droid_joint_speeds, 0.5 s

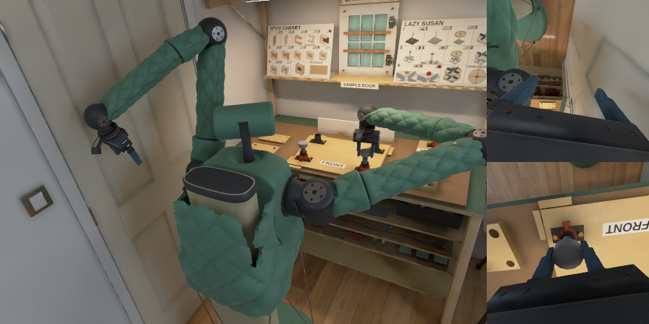R joints 115 56 -110 121 -79 83 -124, 649 -256 130, 0 0 -100, -9 100 0, 48. L joints 157 -3 24 135 20 84 13, -119 424 427, 32 12 -94, 6 99 15, 110. Torso joints 576. Base. Camera -765 -585 991, 69 51 -51, 52 -84 -14

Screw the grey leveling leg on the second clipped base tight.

[0.10, -0.02, -0.12, 0.00, 0.03, -0.06, 1.97, 0.65, 0.00, 0.00, 0.00, 0.00, 0.00, 0.00, 0.00, 0.00, -0.002, 0.000, 0.000, 0.000]
